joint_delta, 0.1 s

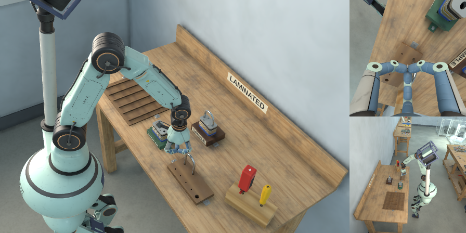R joints 13 12 121 2 38 -28, 374 -89 106, 1 -1 -100, 97 24 0, 4, tips 0 -10 131, 8 5 131, -9 5 131. Torso joints 268. Base. Camera -16 -995 1317, 26 65 -71, 94 -33 5

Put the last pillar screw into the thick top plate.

R422481532488487586496t500503498i495497496m505497496 B500500500
